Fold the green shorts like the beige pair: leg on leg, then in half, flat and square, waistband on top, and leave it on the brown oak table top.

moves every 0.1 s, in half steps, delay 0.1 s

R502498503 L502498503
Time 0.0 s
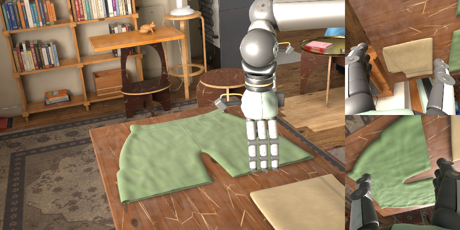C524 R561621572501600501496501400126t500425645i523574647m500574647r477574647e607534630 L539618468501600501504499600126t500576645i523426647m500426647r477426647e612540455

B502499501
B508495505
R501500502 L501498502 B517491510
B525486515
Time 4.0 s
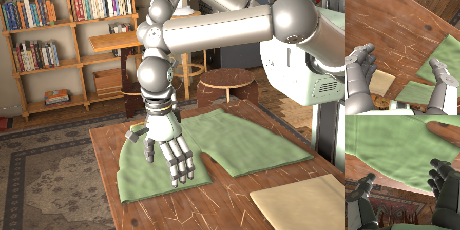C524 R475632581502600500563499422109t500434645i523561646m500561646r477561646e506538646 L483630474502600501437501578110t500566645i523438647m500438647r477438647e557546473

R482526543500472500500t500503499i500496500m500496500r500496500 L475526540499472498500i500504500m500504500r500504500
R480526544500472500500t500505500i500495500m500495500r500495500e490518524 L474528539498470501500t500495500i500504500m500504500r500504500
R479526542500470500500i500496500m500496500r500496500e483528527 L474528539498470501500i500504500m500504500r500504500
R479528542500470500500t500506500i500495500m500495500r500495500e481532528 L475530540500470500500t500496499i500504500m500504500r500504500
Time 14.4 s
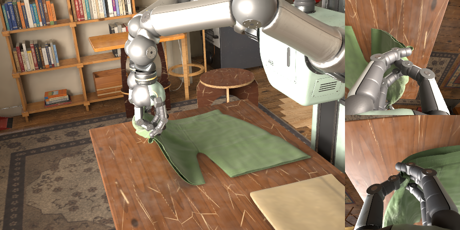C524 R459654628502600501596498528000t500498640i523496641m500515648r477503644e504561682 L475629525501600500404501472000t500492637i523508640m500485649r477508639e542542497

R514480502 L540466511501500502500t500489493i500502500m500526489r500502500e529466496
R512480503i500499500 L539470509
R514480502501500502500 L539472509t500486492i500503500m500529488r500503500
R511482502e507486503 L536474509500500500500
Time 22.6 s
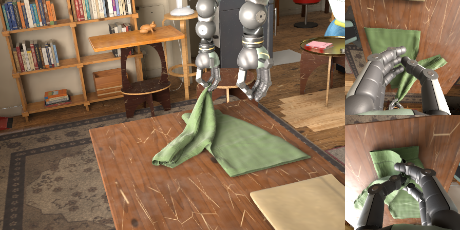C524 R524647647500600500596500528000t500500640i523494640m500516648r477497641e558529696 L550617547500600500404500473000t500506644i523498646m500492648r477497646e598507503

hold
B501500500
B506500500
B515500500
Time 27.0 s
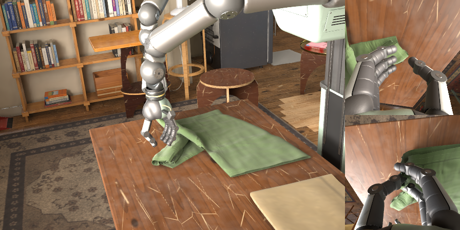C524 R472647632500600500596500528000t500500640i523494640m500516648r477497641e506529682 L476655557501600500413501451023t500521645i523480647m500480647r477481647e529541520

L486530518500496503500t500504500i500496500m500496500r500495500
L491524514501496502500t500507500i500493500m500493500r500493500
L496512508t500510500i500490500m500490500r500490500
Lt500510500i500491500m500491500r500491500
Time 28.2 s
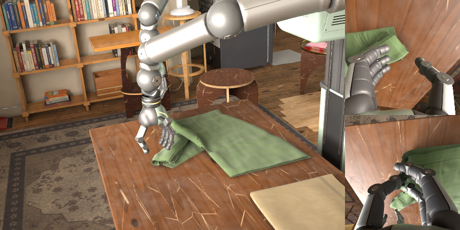C524 R472647632500600500596500528000t500500640i523494640m500516648r477497641e506529682 L473662561500600500414500448050t500535645i523467647m500467647r477467647e530555527

Le506536508
Le507536510
Le507532510
Le507530510
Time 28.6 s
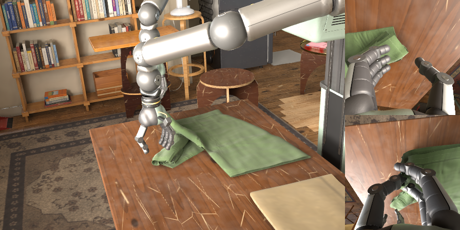C524 R472647632500600500596500528000t500500640i523494640m500516648r477497641e506529682 L473662561500600500415500448050t500535645i523467647m500467647r477467647e531562526

L504498499e507528513
Le507526513
Le507524513
Le507524513
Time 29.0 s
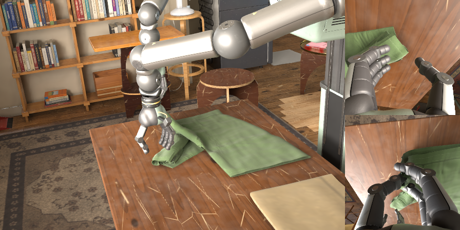C524 R472647632500600500596500528000t500500640i523494640m500516648r477497641e506529682 L473662561500600500415500448050t500535645i523467647m500467647r477467647e533568527

Le508524514
Le508522511
L504496499e511530515
L507500500e511528515
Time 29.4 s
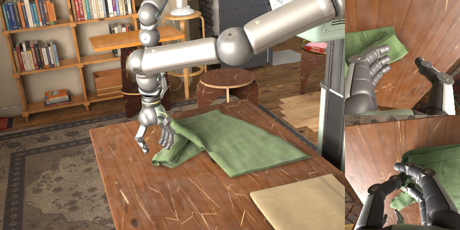C524 R472647632500600500596500528000t500500640i523494640m500516648r477497641e506529682 L472662561500600500415500448050t500535645i523467647m500467647r477467647e535573527

Le508520511
L504498499e509522513
Le511522512
L504500499500500500500e509518513
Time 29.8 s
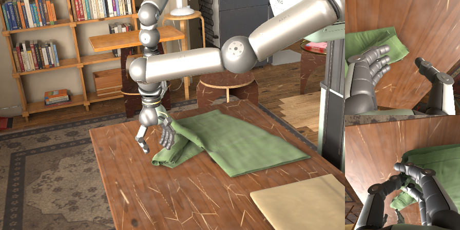C524 R472647632500600500596500528000t500500640i523494640m500516648r477497641e506529682 L473662561500600500415500448050t500535645i523467647m500467647r477467647e538580529

L502506499500502497500e501502514
L499514498503504493500
L496518498504506492500
L496522498505506494500
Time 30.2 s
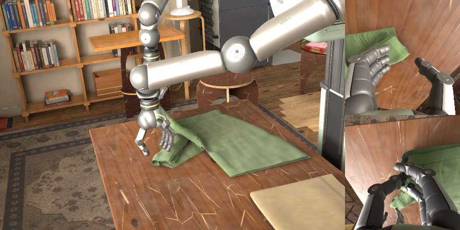C524 R472647632500600500596500528000t500500640i523494640m500516648r477497641e506529682 L472665561504600502414504450050t500535645i523467647m500467647r477467647e538581532

L495524496505506494500e485464531
L492524499505508494500e486464532
L493524497504508492500e491476526
L499524498504508492500e499496513
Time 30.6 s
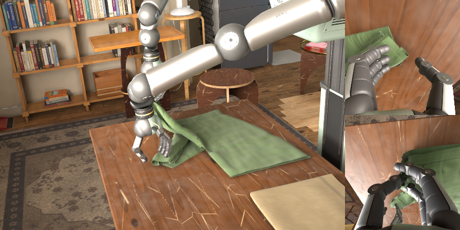C524 R472647632500600500596500528000t500500640i523494640m500516648r477497641e506529682 L470670561510599505411511455050t500535645i523467647m500467647r477467647e535573537

L503522500503508493500e509518506
L504516499504506495500e514530502
L506508498e510522500
Le507516503
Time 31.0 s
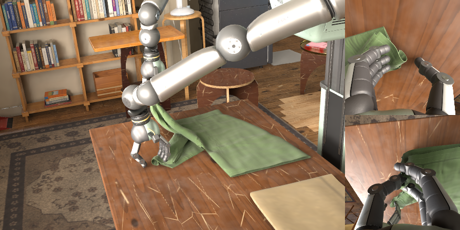C524 R472646632500600500596500528000t500500640i523494640m500516648r477497641e506529682 L469674561515599508410517459049t500534644i523467647m500467647r477467647e536574539

Lt500501501
Lm500500499
Lt500500501i500502500m500502500r500502500
L513504501t500498501m500502500e504514499
L516504501500500497500t500495499i500504499m500504499r500504499e509520499
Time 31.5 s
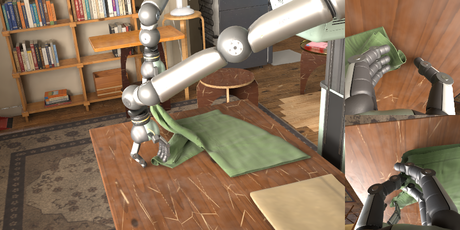C524 R472647632500600500596500528000t500500640i523494640m500516648r477497641e506529681 L469674561515599507410516459048t500532644i523467647m500467646r477467647e537575539

L517504503t500491499i500505499m500506499r500505499e512524496
L518504502t500494499m500504499r500503499e510524497
L517502500t500493500i500504500m500505500r500504500e510520497
Lt500497500m500503500e510518497
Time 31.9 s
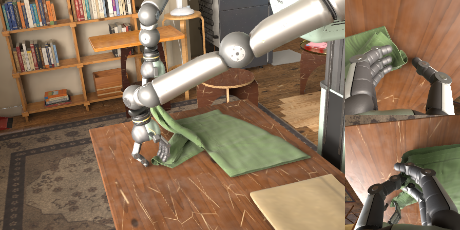C524 R472647633500600500596500528000t500500640i523494640m500516648r477497641e506529682 L470675562515599507410517459038t500527643i523472646m500471646r477472646e538580539

L514500499t500494500i500504500m500504500r500504500
Lt500497500
L512500499t500495500i500504500m500504500r500504500
L512498499t500494499i500504500m500505500r500505500
